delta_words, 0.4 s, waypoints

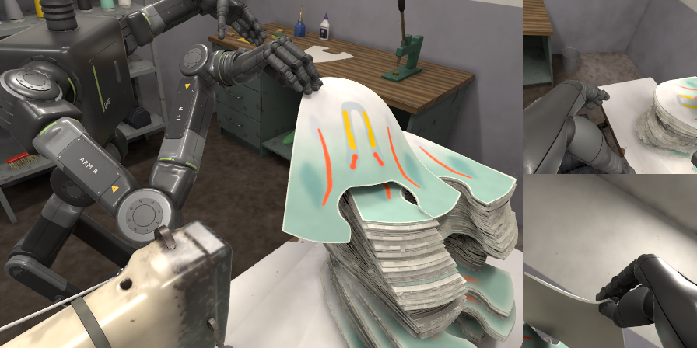R 89 232 595, 78 44 -44, 38 -90 -22, 0, tips 15 40 125, 26 48 125, 5 51 126, -13 47 122, -27 49 110. L -44 235 916, 34 62 -71, -83 -17 -54, 96, tips 15 12 123, 21 -106 124, 4 -106 125, -13 -107 122, -28 -104 102. Camera 735, 0 58 82, 100 -1 0

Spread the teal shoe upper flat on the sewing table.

R left 50 up 42 near 58 tipnear 2 cw 17 tipright 3t503530486i494485494m500490495r500500500l500501500 L right 0
